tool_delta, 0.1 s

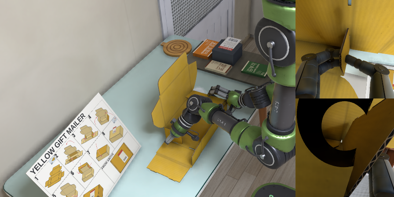R 126 1023 1179, -89 -4 46, -11 -95 -29, 0, tips 0 -6 129, 12 10 133, -12 5 130. L -52 1070 999, -32 82 47, -64 17 -75, 0, tips 0 7 128, 12 -7 129, -12 -6 129. Base. Camera 1114, -9 65 76, 99 14 0

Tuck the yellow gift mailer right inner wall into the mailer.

R505500503503500474501t500501500i500494498m500501500 L499499500501502500500t500489495i500517485m500510495 B500500500
